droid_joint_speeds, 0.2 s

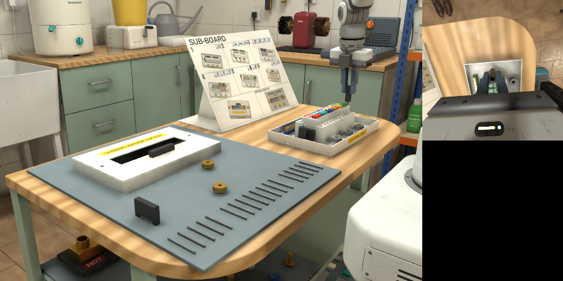R joints 50 42 86 -6 48 45, 451 -491 113, -1 -11 -99, -100 3 0, 16. Torso joints 506. Base. Camera -10 674 373, 62 -71 -34, -76 -65 -1

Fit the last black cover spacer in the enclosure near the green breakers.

[0.00, 0.09, 0.01, -0.01, -0.09, 0.02, 1.00, 0.000, 0.000, 0.000, 0.00]
